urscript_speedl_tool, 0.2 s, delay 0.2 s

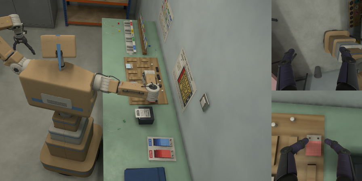R 387 1465 1075, 49 87 6, 12 0 -99, 46, tips 0 -32 146, 0 31 147. L -659 1294 1272, 0 100 0, 99 0 -16, 126, tips 0 75 146, 0 -74 147. Base. Camera 1528, 12 79 60, 99 -15 0

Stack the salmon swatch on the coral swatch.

speedl(in_tool([-0.009, 0.000, 0.014, 0.00, 0.00, 0.00]), a=5) # right
rq_move(162) # right
set_thumb([0.000, 0.000, 0.000]) # right
set_index([0.000, 0.000, 0.000]) # right
speedl(in_tool([-0.003, 0.000, -0.001, 0.00, 0.00, 0.00]), a=5) # left
rq_move(0) # left
set_thumb([0.000, 0.000, 0.000]) # left
set_index([0.000, 0.000, 0.000]) # left
set_base([0.000, 0.000, 0.00])
